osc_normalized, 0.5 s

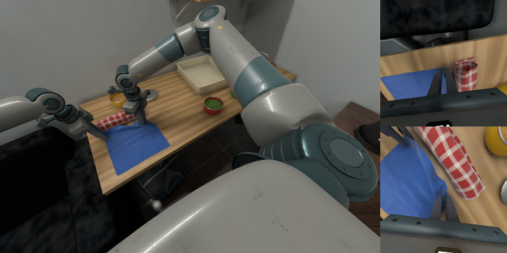R 603 -70 14, 0 5 -100, 71 -70 -3, 11. L 621 123 15, 0 -18 -98, 100 0 0, 12. Base. Head -34 54. Camera 114 -40 546, 49 -33 -81, -56 -83 0

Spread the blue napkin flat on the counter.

[0.008, -0.004, -0.002, -0.001, 0.013, -0.006, 0.35, -0.001, 0.002, 0.006, 0.000, 0.001, -0.002, 0.35, 0.000, 0.000, 0.000, 0.000, 0.000]
